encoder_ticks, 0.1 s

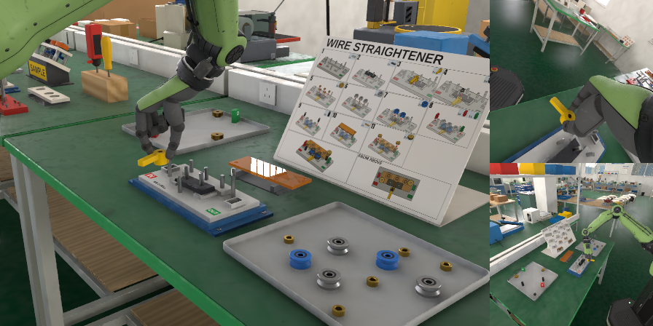R joints -40 133 91 54 71, 465 -326 108, -3 1 -100, 17 99 0, 9, tips 16 30 124, 16 62 125, 7 45 62, -10 44 56. Torso joints 566. Base. Camera -415 -540 423, 93 7 -35, 8 -100 1
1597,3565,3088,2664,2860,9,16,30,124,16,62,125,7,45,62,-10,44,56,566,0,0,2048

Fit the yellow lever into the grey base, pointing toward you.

1597,3564,3087,2664,2860,0,18,46,119,18,45,119,7,45,63,-10,43,56,566,24,0,2021
